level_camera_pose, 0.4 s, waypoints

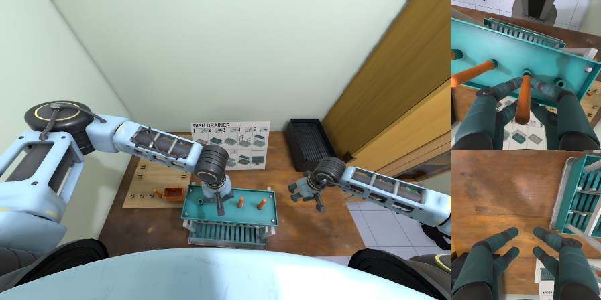R 307 623 199, 0 100 0, -100 0 -6, 22, tips 19 -19 131, 19 19 131, -19 19 131, -19 -19 131. L -24 519 167, 3 100 0, -98 3 -19, 7, tips 18 12 129, 19 -11 130, -19 -5 130, -19 3 131. Base. Camera 832, 0 82 57, 100 0 0
R577656300500600500400500494022t500500500i500500500m500500500r500500500 L494630292503600500402503481007t500500500i500500500m500500500r500500500 B500500500

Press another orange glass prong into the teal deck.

Rt500500499i500501500r500499500 L494633292505600501402505481000t500470481i500545460m500542459r500456455
